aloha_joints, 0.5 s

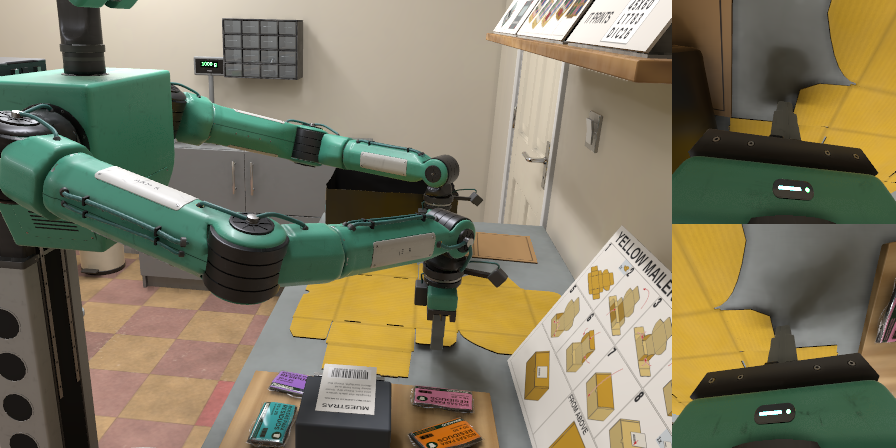R joints 77 17 -85 64 80 -83 46, 719 -77 28, 0 5 -100, 2 -100 -5, 0. L joints 69 40 -70 69 75 -88 27, 713 346 28, 0 -3 -100, 2 -100 3, 0. Torso joints 662. Base. Camera 672 -1046 565, -13 94 -32, 99 15 2
[1.196, 0.706, -1.228, 1.200, 1.302, -1.537, 0.464, 0.00, 1.339, 0.288, -1.486, 1.113, 1.394, -1.452, 0.801, 0.00, 0.662, 0.000, 0.000, 0.000]

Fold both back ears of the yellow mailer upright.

[1.183, 0.681, -1.251, 1.192, 1.266, -1.524, 0.486, 0.00, 1.339, 0.267, -1.492, 1.097, 1.402, -1.438, 0.805, 0.00, 0.661, 0.000, 0.000, 0.000]
